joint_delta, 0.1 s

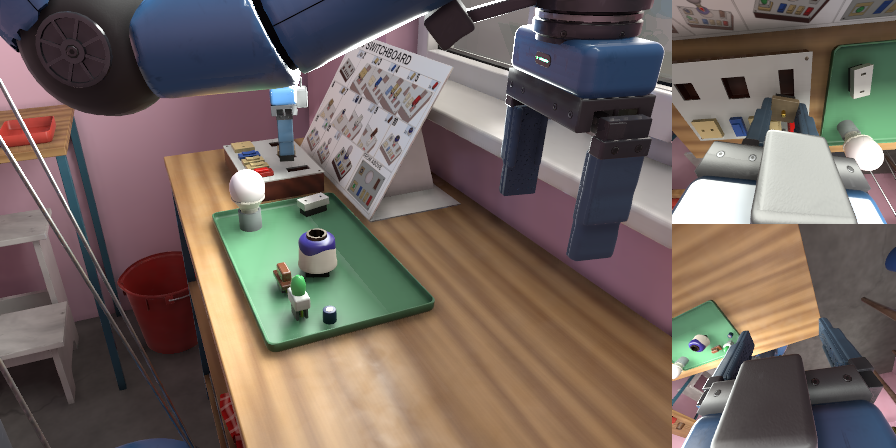R joints 9 26 89 0 -114 -9, 570 -295 279, 0 0 -100, 0 -100 0, 94. L joints 30 7 83 1 -89 -34, 422 412 94, 0 -1 -100, -6 -100 1, 35. Torso joints 831. Base. Camera 356 -625 457, 14 87 -46, 99 -17 -2

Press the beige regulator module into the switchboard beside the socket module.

L572552434495514488465 B500500500
